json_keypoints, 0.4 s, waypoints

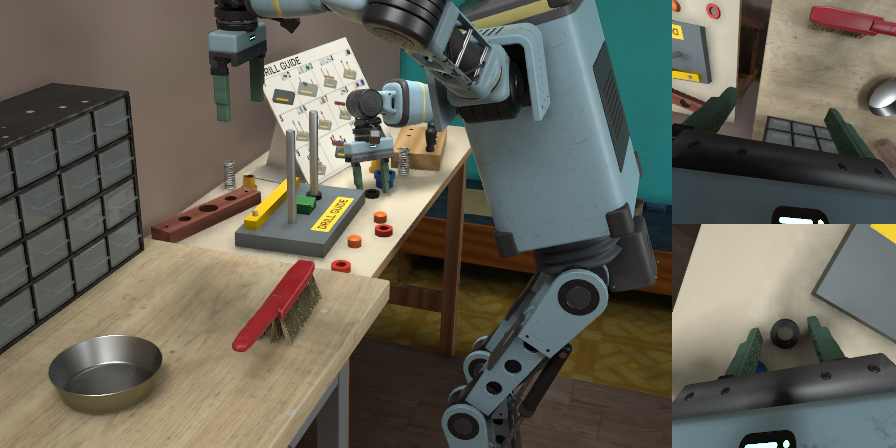R 396 -219 18, -18 19 -96, 72 70 0, 57. L 408 438 404, 0 0 -100, 0 100 0, 110. Base. Camera -208 1657 786, 32 -86 -40, -94 -35 0
{"right": {"points": [417.6, -242.0, 133.5, 368.0, -246.2, 17.7, 423.4, -192.2, 17.8]}, "left": {"points": [408.5, 438.0, 524.2, 408.3, 502.9, 404.2, 408.5, 372.9, 404.3]}, "base": [0.0, 0.0, 0.000]}

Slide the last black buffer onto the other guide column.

{"right": {"points": [417.3, -242.2, 133.1, 368.7, -244.6, 17.3, 422.4, -193.1, 17.6]}, "left": {"points": [408.3, 437.8, 524.3, 408.2, 502.8, 404.3, 408.4, 372.8, 404.2]}, "base": [0.0, 0.1, 0.000]}
